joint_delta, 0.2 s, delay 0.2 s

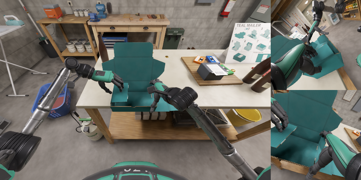R joints 8 30 -27 133 12 -74 54, 427 -79 972, 16 35 -92, 99 -8 14, 96, tips 15 -37 106, 21 130 107, 4 130 108, -12 132 104, -31 125 83. L joints 31 31 -19 96 91 -86 -61, 453 107 990, 0 -34 -94, -1 94 -34, 46, tips 15 -16 124, 21 -77 126, 4 -78 125, -12 -78 121, -27 -80 109. Torso joints 329. Base. Head 0 45. Camera 101 0 1384, 67 0 -74, 0 -100 0

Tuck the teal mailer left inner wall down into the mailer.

R496499497480497520497500t500500500i500500500m500500500r499498501l500500499 L501500498496498499499499t500500500i500500500m500501501r500500500l500500500 B500500500
